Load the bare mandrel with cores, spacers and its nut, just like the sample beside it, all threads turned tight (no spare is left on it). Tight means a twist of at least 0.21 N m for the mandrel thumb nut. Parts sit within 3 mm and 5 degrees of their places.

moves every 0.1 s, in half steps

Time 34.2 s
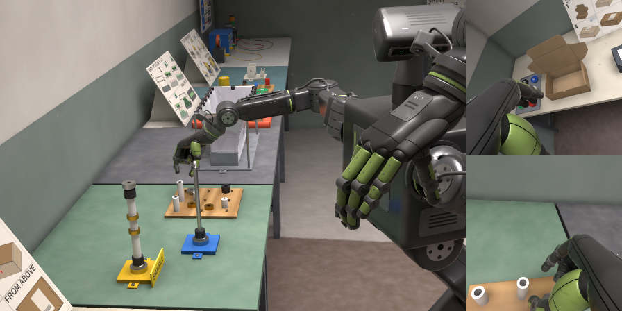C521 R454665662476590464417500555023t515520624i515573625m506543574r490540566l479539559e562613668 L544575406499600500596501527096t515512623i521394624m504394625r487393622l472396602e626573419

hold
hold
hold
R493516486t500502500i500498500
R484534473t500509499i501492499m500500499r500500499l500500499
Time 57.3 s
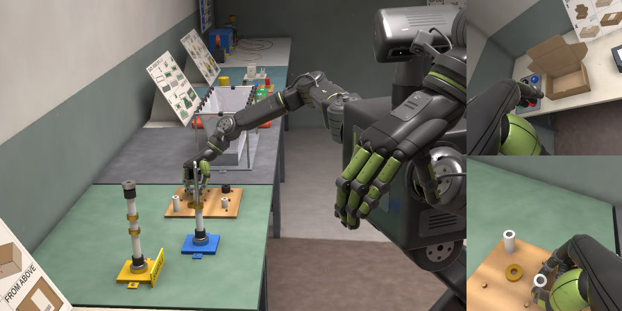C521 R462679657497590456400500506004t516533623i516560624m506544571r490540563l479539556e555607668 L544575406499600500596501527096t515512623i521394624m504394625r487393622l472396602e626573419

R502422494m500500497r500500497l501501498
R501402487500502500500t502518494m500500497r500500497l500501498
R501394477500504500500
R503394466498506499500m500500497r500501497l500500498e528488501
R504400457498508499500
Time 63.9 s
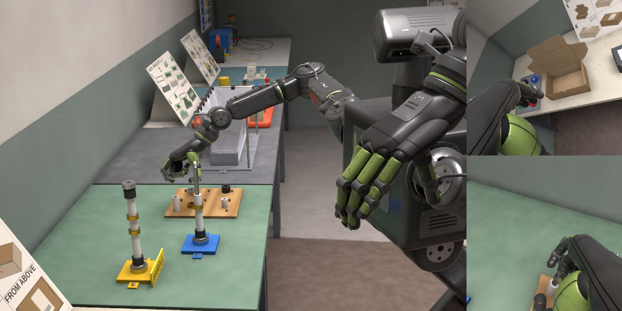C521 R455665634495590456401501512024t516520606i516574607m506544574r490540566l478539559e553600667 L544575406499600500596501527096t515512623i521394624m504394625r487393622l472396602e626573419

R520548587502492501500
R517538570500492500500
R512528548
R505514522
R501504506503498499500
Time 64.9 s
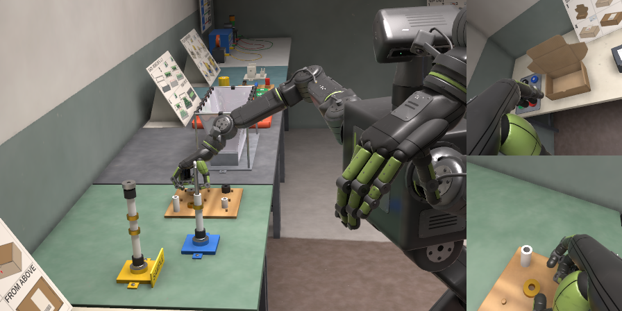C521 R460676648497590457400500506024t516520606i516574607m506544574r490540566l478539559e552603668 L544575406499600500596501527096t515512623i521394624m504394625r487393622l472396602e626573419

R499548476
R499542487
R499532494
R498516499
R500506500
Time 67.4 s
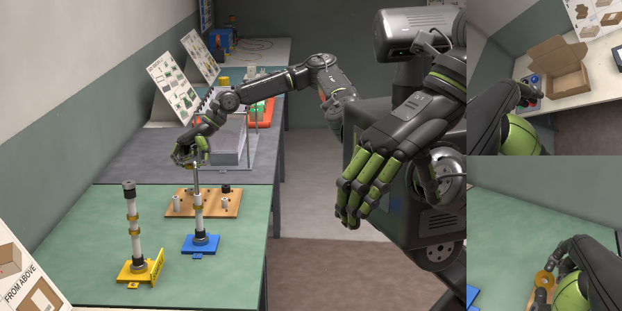C521 R462649631495590457401500513013t518527607i517565608m506544564r491541557l478541552e560594667 L544575406499600500596501527096t515512623i521394624m504394625r487393622l472396602e626573419

R512416429500510500500m500501499r499501499l500501499
R514422423498510499500
R512428418498510499500
R514440412498508499500t499510495i502487494r500502499l500501500
R517452404498506499500
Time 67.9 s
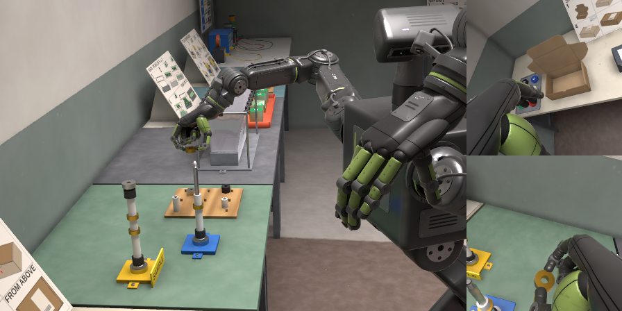C521 R466630609491590458402500521013t518527607i517565608m506545563r490542556l478542551e559591667 L544575406499600500596501527096t515512623i521394624m504394625r487393622l472396602e626573419

R518466398
R518480402500502500500
R514490419500502500500
R509496442
R505500470
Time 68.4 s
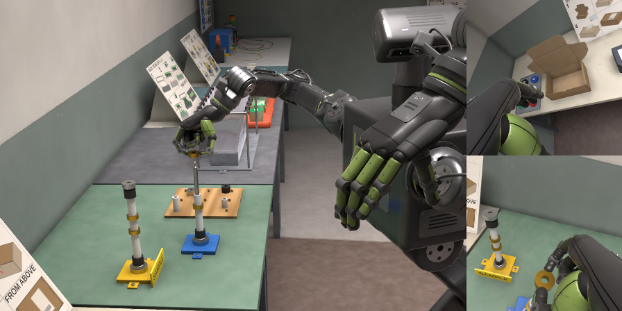C521 R469626588489590458403500524013t517527607i517565608m506545563r490543556l478542551e541605665 L544575406499600500596501527096t515512623i521394624m504394625r487393622l472396602e626573419

R501500491
hold
hold
hold
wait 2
R499500502
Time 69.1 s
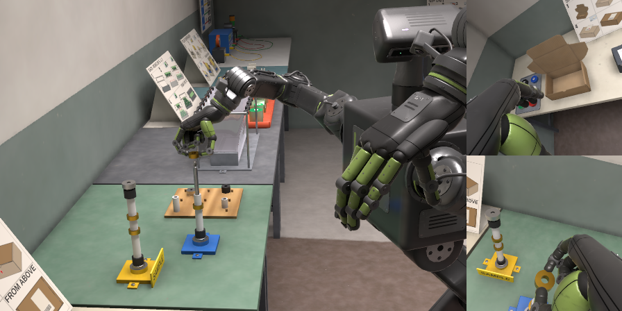C521 R469627588490590458403500523013t517527607i517565608m506545563r490543556l478542551e539606664 L544575406499600500596501527096t515512623i521394624m504394625r487393622l472396602e626573419

hold
hold
hold
R499506502
R499512502
R500520500
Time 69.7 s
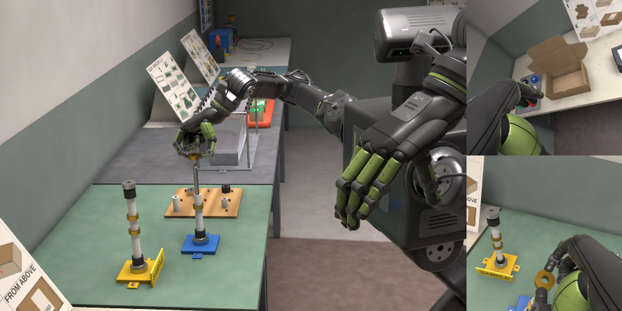C521 R469628588490590458403500523013t517527607i517565608m506545563r490543556l478542551e540605665 L544575406499600500596501527096t515512623i521394624m504394625r487393622l472396602e626573419

R500524500
R500526500
R499530502
R499546502
R500562500
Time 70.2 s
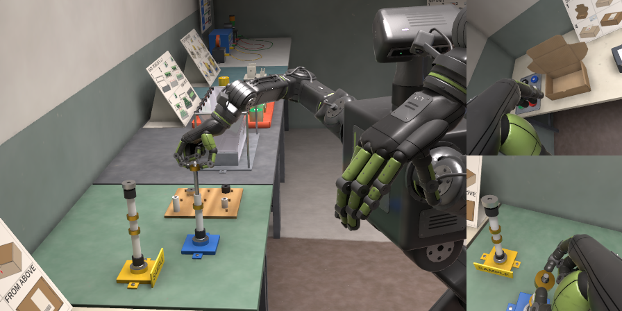C521 R469637588490590458403500523013t517527607i517565608m506545563r490543556l478542551e543603665 L544575406499600500596501527096t515512623i521394624m504394625r487393622l472396602e626573419

R499572502
R499570502
R499550502
R499528502
R499512502
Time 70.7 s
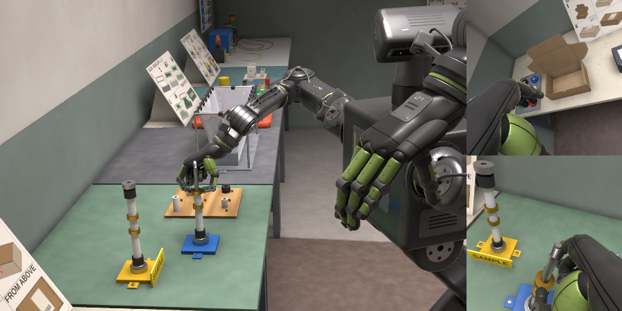C521 R469652588490590457403500523013t517527607i517565608m506545563r490543556l478542551e543603665 L544575406499600500596501527096t515512623i521394624m504394625r487393622l472396602e626573419

hold
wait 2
Rt500509498i502488496
Rt501504505i499498508m500500501r500500501
Rt499488516i497518517m500499505r500498502l501499501
R500504500t498470517i497534515m500499508r500498506l500500503
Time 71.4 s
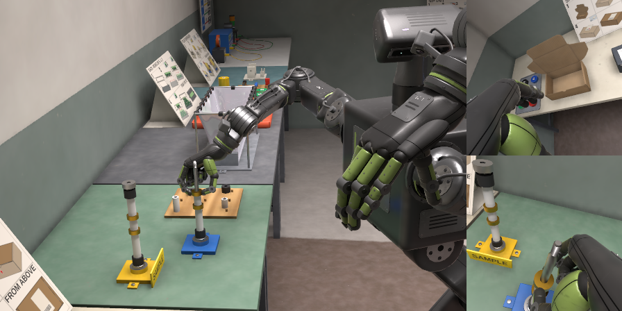C521 R470652588490590458403500523016t518526614i516569619m506545565r490542557l478542551e543603665 L544575406499600500596501527096t515512623i521394624m504394625r487393622l472396602e626573419

Rt497466510i499534506m500501507r500498508l501499503
Rt500474501i501519499m500500506l500499505
Rt499487498i501509498m500499504r500500504
Ri501505499r500500502
Rl500500502
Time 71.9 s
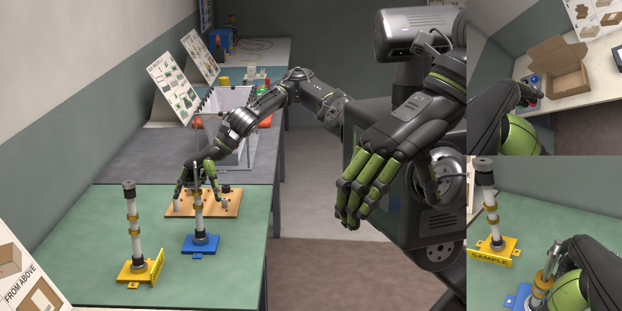C521 R469653588490590458403500523070t515489624i515604624m506544574r490540565l478540557e543603665 L544575406499600500596501527096t515512623i521394624m504394625r487393622l472396602e626573419

Rt500499500r500500501
R501494513t500511501i499489501l501499502
R506486532i499488501
R506480546t500514501i500487500
R499478549i500489500e546452503
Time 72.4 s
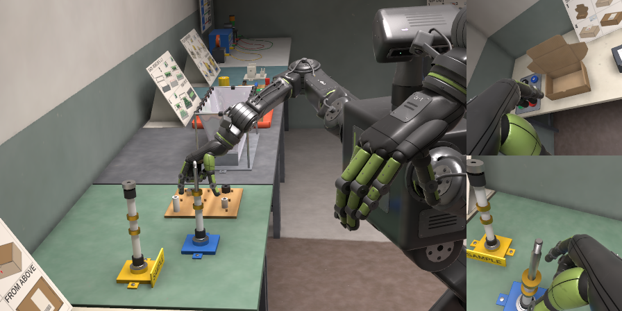C521 R470650594490590458403500523053t515500626i515592625m506543574r490540566l479540559e549595666 L544575406499600500596501527096t515512623i521394624m504394625r487393622l472396602e626573419

R476482542i500488500
R442488527t500503498i500487500
R422500529t500508499i500488500
R423512543t500511500i500490500
R439524565t500512500i500495500
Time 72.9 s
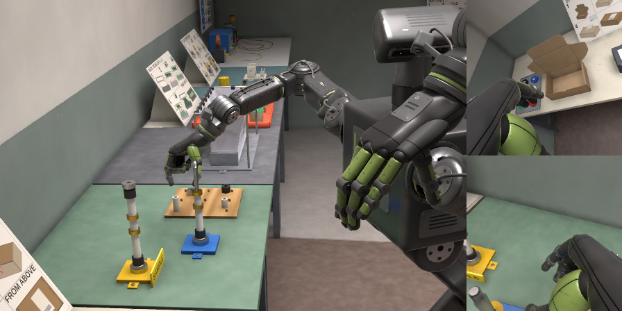C521 R457649605491590457403501523032t515511624i515573625m506543574r490540566l479539559e546599666 L544575406499600500596501527096t515512623i521394624m504394625r487393622l472396602e626573419

R465532584t500511500i500497500
R484538599t500505500i500499500
R491540603t501502500i501493499m500500499r500500499
R494542603t500503500i500499500m500501500r500499500
R493542600t500506499i500495499r500500499
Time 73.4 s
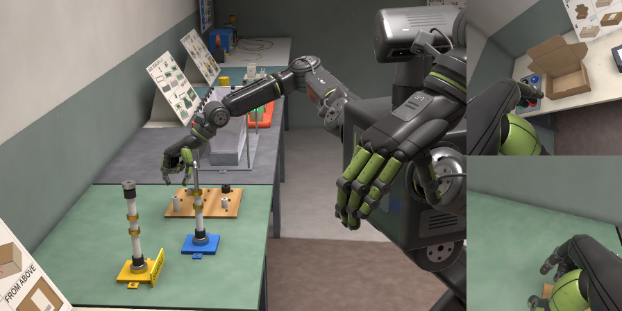C521 R451659630490590457403501523020t515521624i516567625m506543573r490540566l479539559e549595666 L544575406499600500596501527096t515512623i521394624m504394625r487393622l472396602e626573419

R492538587t501513497i501489497m500500497r500500497l500500498
R494528565t500502500i500499500m500500501r500501500l500499500
R499516539t500497501i500506501r500500501
R499506516i499509502l500500501
hold
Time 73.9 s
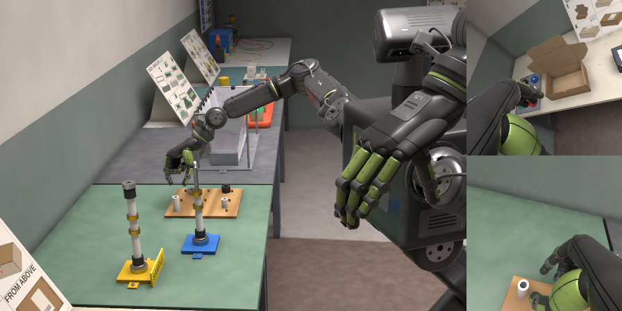C521 R450666645490590457403500523017t515524624i516569625m507544575r490540566l479539559e549597666 L544575406499600500596501527096t515512623i521394624m504394625r487393622l472396602e626573419

hold
hold
hold
R496516483
R493536470
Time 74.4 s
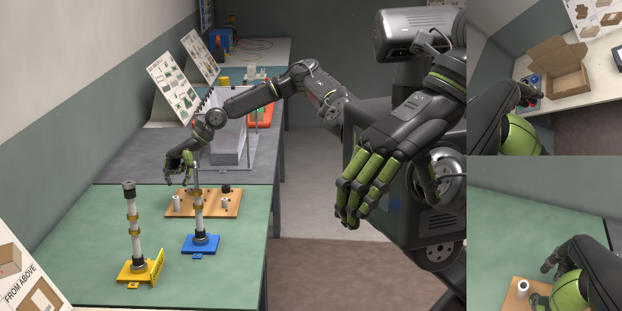C521 R450667644490590457403500523018t515524624i515570625m507544575r490540566l478539559e549598666 L544575406499600500596501527096t515512623i521394624m504394625r487393622l472396602e626573419

R493548470
R493548477
R496542488
R499532497
R500518500
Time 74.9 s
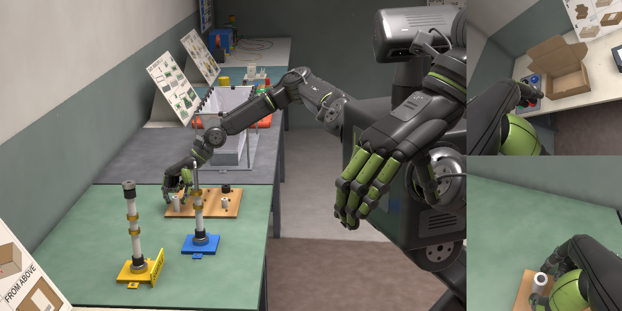C521 R448679639490590457403500523018t515524624i515570625m507544575r490540566l478539559e544603666 L544575406499600500596501527096t515512623i521394624m504394625r487393622l472396602e626573419

hold
hold
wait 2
Rt500507500i500494500
Rt500503500i500496500
Rt500510498i501491498m500500498r500500499l500500499
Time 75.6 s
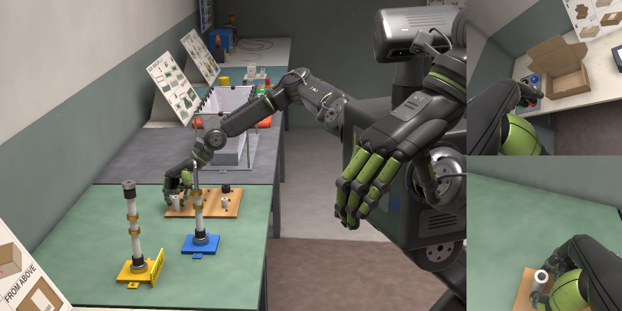C521 R449680639490590457403500523013t515528624i515566626m507544575r490540566l478539559e544604666 L544575406499600500596501527096t515512623i521394624m504394625r487393622l472396602e626573419

Rt500505500i500494500m500500499r500500501l501500500
Rt500503500i500496500r500500501
Ri500499500
Rt501509497i502492497m500500498r500500498l500500498
Rt502517494i503485494m500500497r500500497
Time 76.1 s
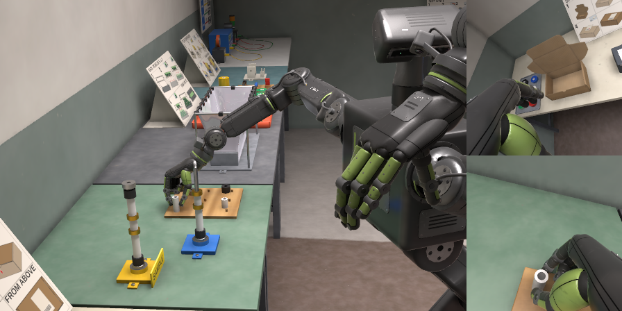C521 R449680639490590457403500523007t515531624i516562625m507544574r490540566l479539559e544604666 L544575406499600500596501527096t515512623i521394624m504394625r487393622l472396602e626573419

R498496499t502518493i503483493m500500497r500500497l500500497
R499476497t501519494i502481493m500500497r500500497
R499450497m500500497r500500497l501501498
R502420497t502518494m500500497r500500497l501501498
R504400490m500500497r500500497l500501498
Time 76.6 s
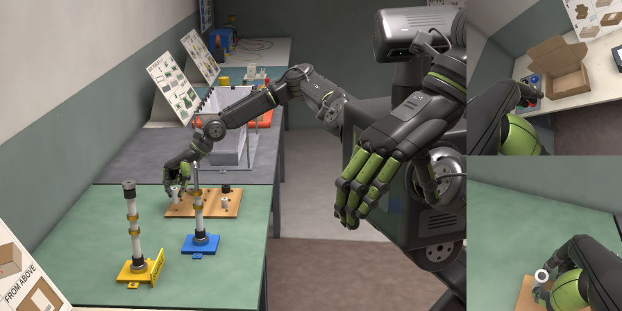C521 R449670639490590458403500523005t515533624i516561625m507544568r490540561l479540555e547599666 L544575406499600500596501527096t515512623i521394624m504394625r487393622l472396602e626573419

R506390483
R509392475m500500497r500501497l500500498
R512396467
R515398458i503482493m500500497l500501498
R520402451m500501498r499501498
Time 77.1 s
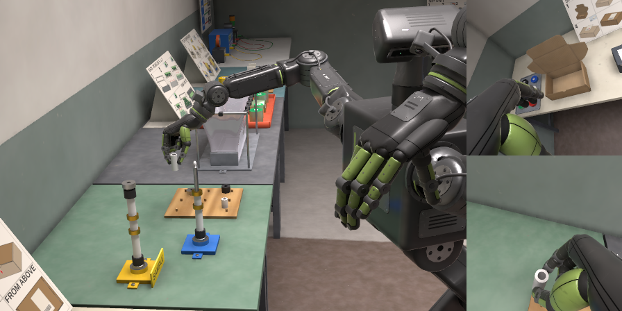C521 R452642632490590458403500523005t515533624i516561625m507544564r491541558l479541552e554590666 L544575406499600500596501527096t515512623i521394624m504394625r487393622l472396602e626573419

R521408445e514486500
R526418433498500499500e506492499
R531430422r500502499l500500499e501492498
R536446414e494496498
R539462409
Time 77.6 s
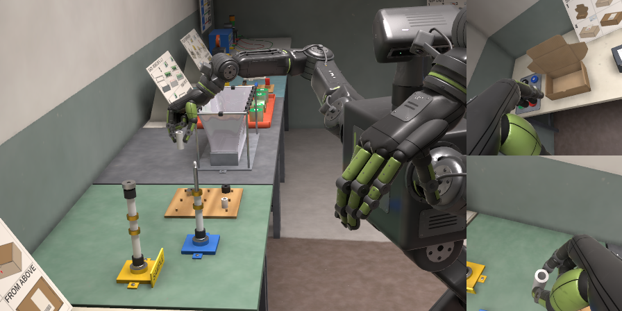C521 R460621613490590458403500524005t515533624i516561625m507545563r490543556l478542551e555587665 L544575406499600500596501527096t515512623i521394624m504394625r487393622l472396602e626573419

R541480403
R540494404
R531500422e462508492
R521502445e474496493
R511500471
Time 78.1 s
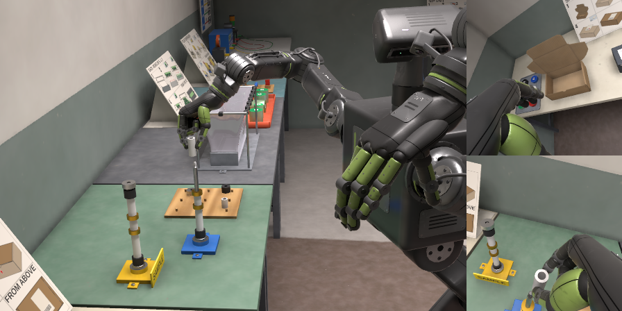C521 R469619592490590458403500524005t515533624i516561625m507545563r490543556l478541551e547588664 L544575406499600500596501527096t515512623i521394624m504394625r487393622l472396602e626573419

hold
R500498500
hold
hold
R498506499
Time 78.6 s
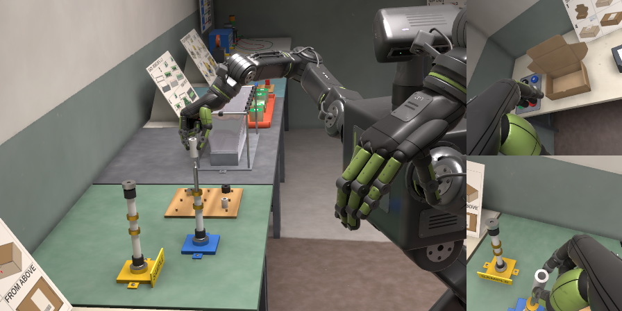C521 R470619590490590457403500524005t515533624i516561625m507545563r490543556l478541551e546588664 L544575406499600500596501527096t515512623i521394624m504394625r487393622l472396602e626573419

R500512500
R500520500
R500524500
R500526500t504519493
R499528502
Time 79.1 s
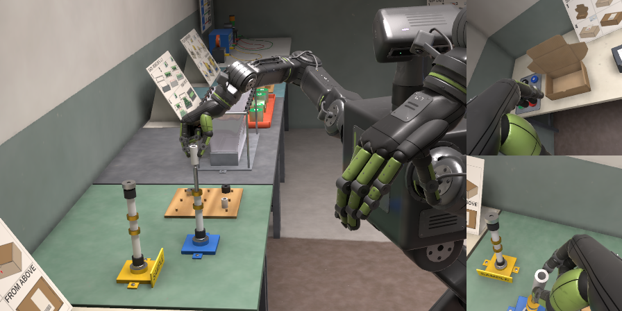C521 R470624589490590457403500523005t515533624i516561625m507545563r490543556l478541551e546591665 L544575406499600500596501527096t515512623i521394624m504394625r487393622l472396602e626573419

R500540500
R500554500
R499562502
R499564502
R500546500
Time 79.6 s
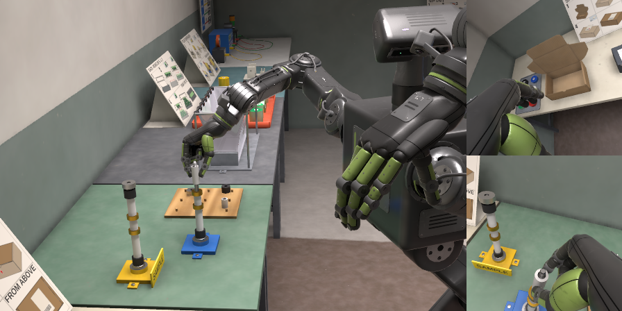C521 R470639589490590457403500523005t516533624i516561625m507545563r490543556l478541551e546593665 L544575406499600500596501527096t515512623i521394624m504394625r487393622l472396602e626573419

R500528500
R500512500
Rt501518494
hold
hold
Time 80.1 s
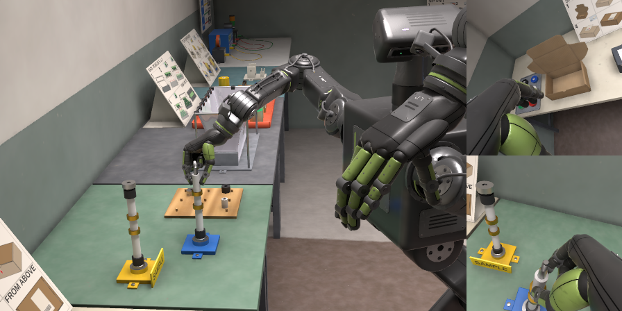C521 R470642589490590457403500523005t515533624i516561625m507545563r490543556l478541551e546593665 L544575406499600500596501527096t515512623i521394624m504394625r487393622l472396602e626573419

Rt501509497i501491497
R500498500t501500500i500500501
Rt501498500i500502500
R500496504t501496500i500504500
R501490520t500489500i500510499m500500502r500499502l500499501
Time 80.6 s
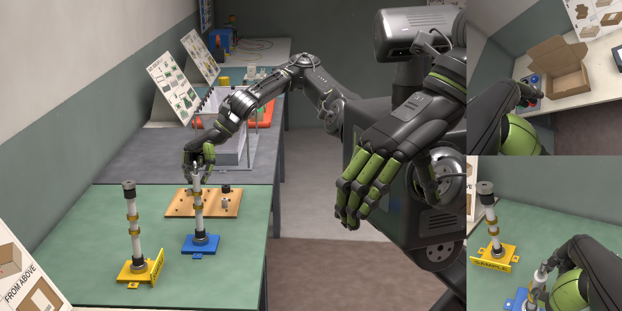C521 R470642590490590457403500523010t516530624i515565625m507545563r490543556l478541551e546592665 L544575406499600500596501527096t515512623i521394624m504394625r487393622l472396602e626573419

R505482537t499489500i499512500m500501504r500496503l501498505
R505478548i500508500m499500506r500499505l500499504
R495478549m499500506r500499504l500499503
R467482536m500499505r500501505l501499504
R443490523500502500500m500499504r500499505l501499504
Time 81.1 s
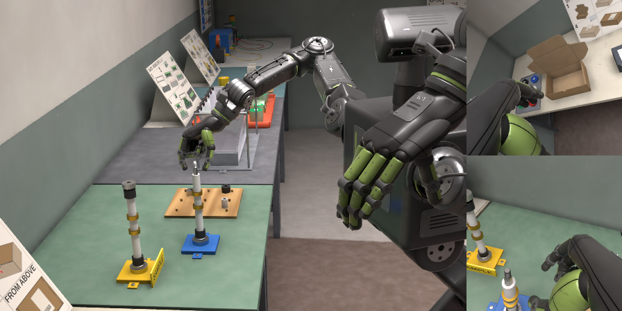C521 R467637601490590457403500523025t515520624i515574625m506545571r490541563l479539557e555581663 L544575406499600500596501527096t515512623i521394624m504394625r487393622l472396602e626573419

R438502522500506500500m500499504l501500504
R448510533500510500500r500500502
R477518554502514501500r500500501
R507528571502520501500
R529532580500522500500
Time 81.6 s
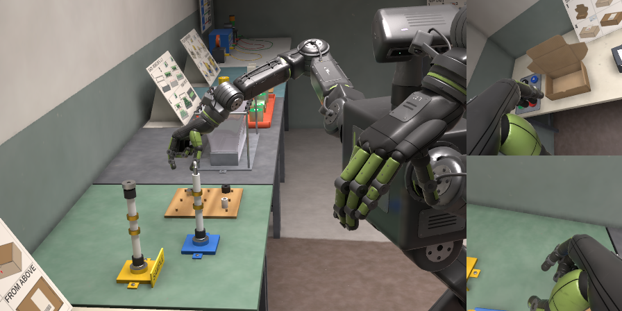C521 R459641612485590459406500534025t515520624i515574625m506544574r490540566l479539560e554582664 L544575406499600500596501527096t515512623i521394624m504394625r487393622l472396602e626573419

R540536585500524500500
R544538587502524501500
R542538586500524500500
R542538586500524500500
R542538584501524498500
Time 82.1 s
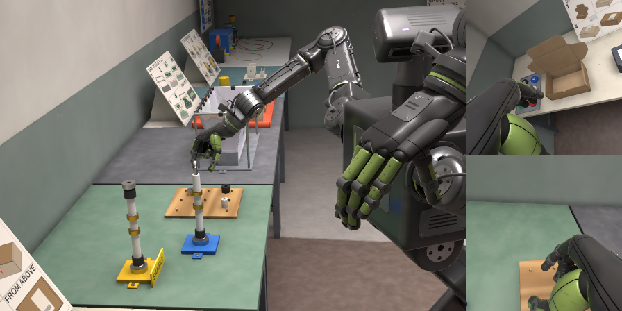C521 R472652638475590463417500555025t515520624i515574625m506544574r490540566l479539560e568575662 L544575406499600500596501527096t515512623i521394624m504394625r487393622l472396602e626573419

R542540586501524498500
R542538586501524498500
R542538586503524499500
R540538585502524501500
R542538584500524500500
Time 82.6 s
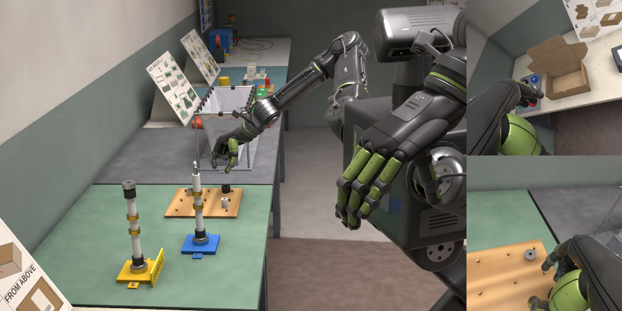C521 R484663662468590470431500573025t515520624i515574625m506544574r490540566l479539560e579579662 L544575406499600500596501527096t515512623i521394624m504394625r487393622l472396602e626573419

R539536580501522498500
R532530565501518498500
R520520543501512498500
R509510523
hold
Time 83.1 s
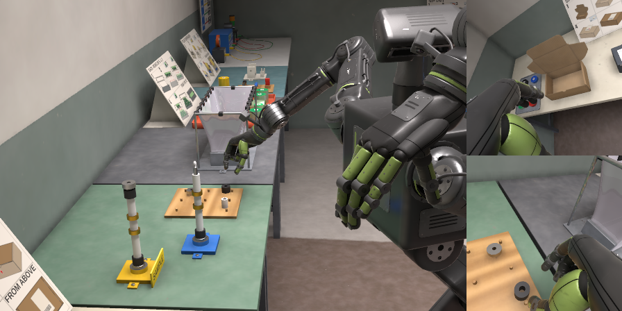C521 R490669675465590474440500580025t515520624i515574625m506544574r490540566l479539560e583583663 L544575406499600500596501527096t515512623i521394624m504394625r487393622l472396602e626573419

hold
R498498496500502500500
hold
hold
R488518490
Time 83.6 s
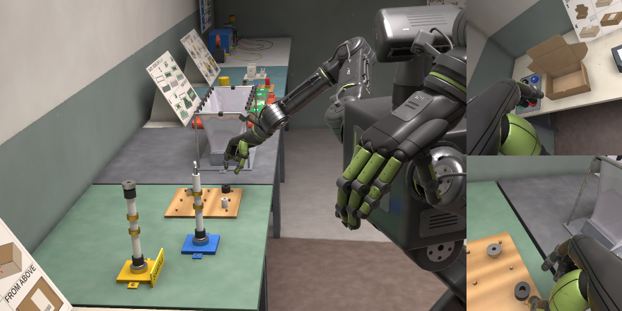C521 R490669674465590474441500581025t515520624i515574625m506544574r490540566l479539560e584583663 L544575406499600500596501527096t515512623i521394624m504394625r487393622l472396602e626573419

R477536480
R472546480
R479548484
R488542490
R496532495
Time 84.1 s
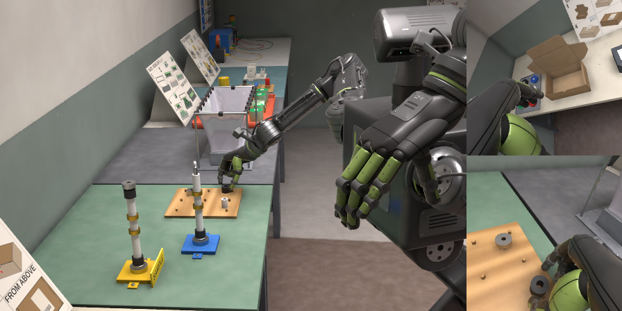C521 R485681670465590474441500581025t515520624i515575625m506544574r490540566l479539560e579595667 L544575406499600500596501527096t515512623i521394624m504394625r487393622l472396602e626573419

R501518498
hold
hold
hold
Rt500511500i500489500
hold
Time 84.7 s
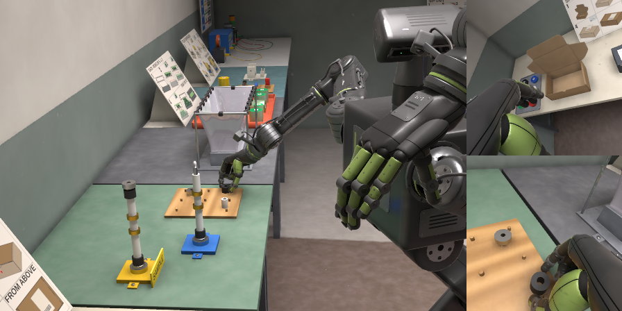C521 R485683670465590474441500581022t515522624i515572625m506544574r490540566l479539560e579597667 L544575406499600500596501527096t515512623i521394624m504394625r487393622l472396602e626573419

Rt500510500i500489500
Rt500503499i500496499m500500499l500500499
Rt501510497i502489496m500500497r500500497l500500498
Rt502518494i503482493l501500497
R497488501t502519494m500500497r500500497
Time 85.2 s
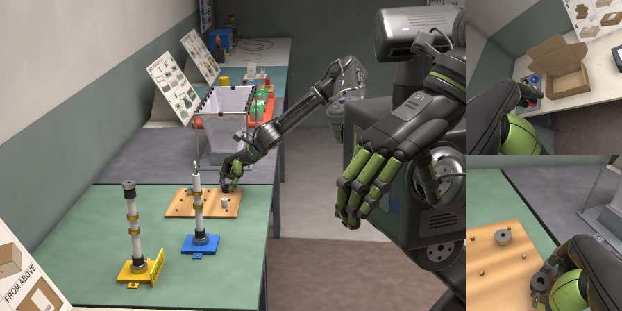C521 R485683670465590474441500581012t515528624i516565625m506544572r490540564l479539558e579597667 L544575406499600500596501527096t515512623i521394624m504394625r487393622l472396602e626573419

R497468501t501520494i502482494m500500497r500500497l501501497
R497444493500498500500m500500497r500500497
R495422485500494500500m500500497r500500497l500500498
R493416467500488500500t502520494m500500497r500500497l500500498
R487420446500482500500
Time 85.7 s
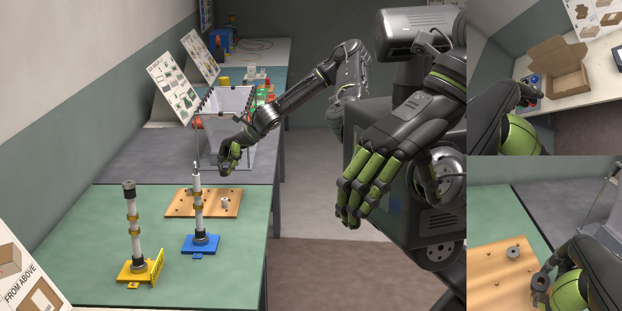C521 R484665665466590472436500577011t515528624i515565625m506544567r490540559l479540554e581584664 L544575406499600500596501527096t515512623i521394624m504394625r487393622l472396602e626573419

R483428430500478500500m500500497r500501498l500501498
R483434423500474500500
R481436422500472500500m500500497r499501498l500501498
R481436422498472499500
R482436420497474501500
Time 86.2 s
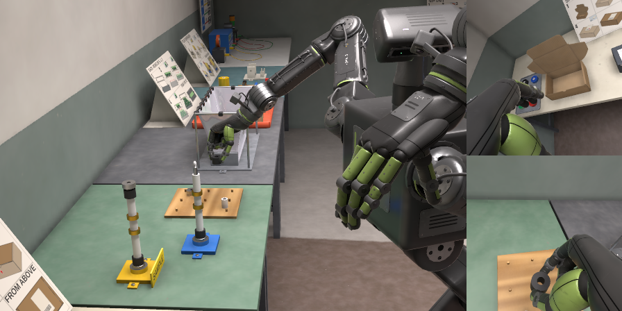C521 R480647644475590465419500559011t515528624i515565625m506544563r490541556l478541551e577567657 L544575406499600500596501527096t515512623i521394624m504394625r487393622l472396602e626573419

R481436419499474502500m500501499r500502499l500501499e483442463
R481438419499474502500e497480486
R482438420498472499500e506514509
R483438418498472499500e499522516
R482444417498476499500
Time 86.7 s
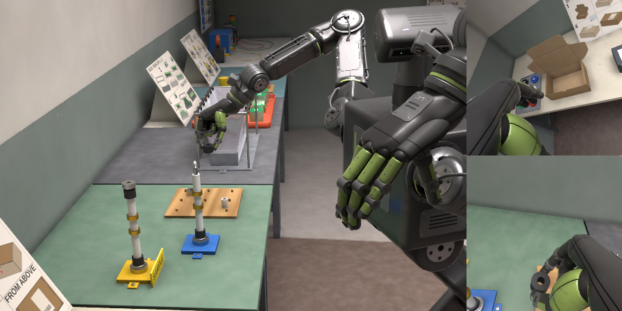C521 R476630622484590460407500538012t515528624i515565625m506545562r490543556l478542551e576563654 L544575406499600500596501527096t515512623i521394624m504394625r487393622l472396602e626573419

R481452412498478499500
R479460406498480499500
R478470405499486502500e449486491
R479480403499490502500e440472478
R484488414e443470473
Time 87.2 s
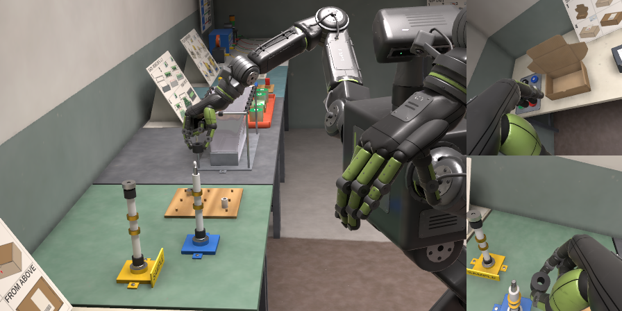C521 R472622599489590458403500525012t515528624i515565625m506545562r490543556l478542551e563560653 L544575406499600500596501527096t515512623i521394624m504394625r487393622l472396602e626573419

R487494435e455472474
R492498461497498501500e472482480
R495500485e488494492
Re498500499
hold
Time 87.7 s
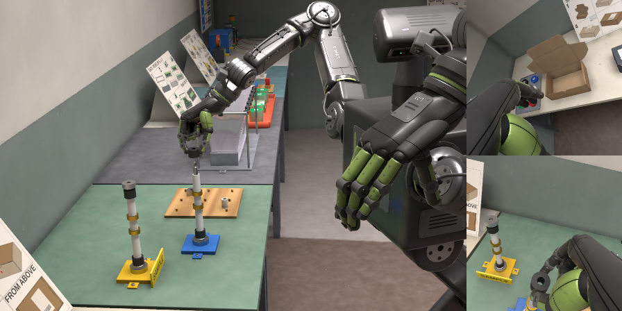C521 R470622589490590457403500523012t515528624i515565625m506545562r490543556l478542551e556556649 L544575406499600500596501527096t515512623i521394624m504394625r487393622l472396602e626573419

R499498502
R500502500
R501508498
R501516498
R500522500
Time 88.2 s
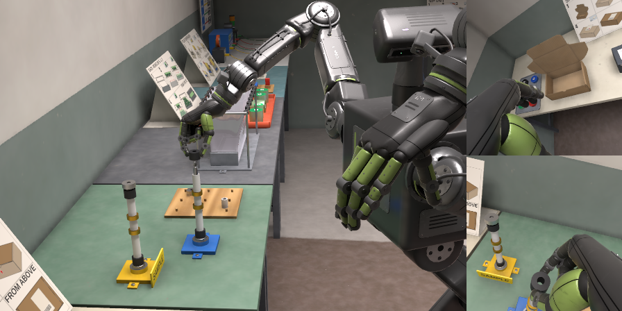C521 R470624589490590457403500523012t515528624i515565625m506545562r490543556l478542551e556556649 L544575406499600500596501527096t515512623i521394624m504394625r487393622l472396602e626573419

R499524502
R499524502
R500524500
R500524500
R497524501
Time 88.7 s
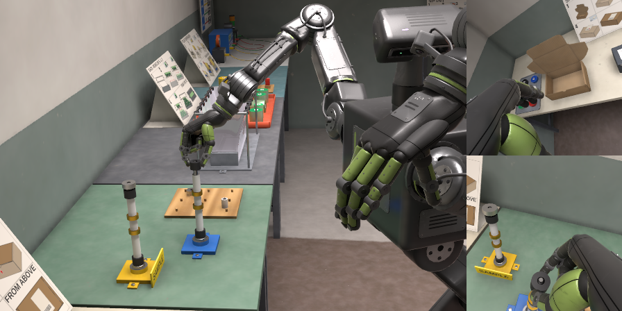C521 R470630589490590457403500523012t515528624i515565625m506545562r490543556l478542551e553557650 L544575406499600500596501527096t515512623i521394624m504394625r487393622l472396602e626573419

R499524502t500520493
R499518502
hold
hold
hold
